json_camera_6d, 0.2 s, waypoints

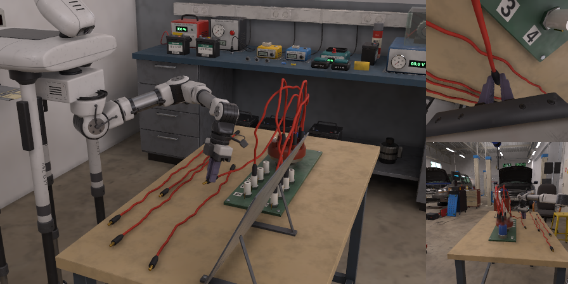R -6 118 1660, -22 95 21, 45 29 -84, 14. Base. Camera 1566, 0 -94 -35
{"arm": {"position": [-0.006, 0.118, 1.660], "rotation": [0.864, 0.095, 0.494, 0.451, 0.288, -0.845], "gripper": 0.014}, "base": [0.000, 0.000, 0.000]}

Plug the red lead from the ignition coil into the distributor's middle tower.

{"arm": {"position": [0.011, 0.105, 1.679], "rotation": [0.930, -0.002, 0.368, 0.352, 0.304, -0.885], "gripper": 0.000}, "base": [0.000, 0.000, 0.000]}
